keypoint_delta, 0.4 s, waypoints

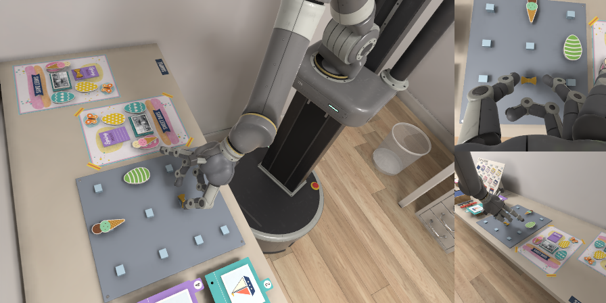R 21 744 399, -51 83 -22, -42 -2 91, 45, tips 0 -33 176, 30 126 155, 0 35 178, -30 -25 119. Camera 1631, 14 80 59, 98 -18 0

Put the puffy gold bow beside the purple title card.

R500537501501500503503500494t500500500i500500500m500500500r500500500
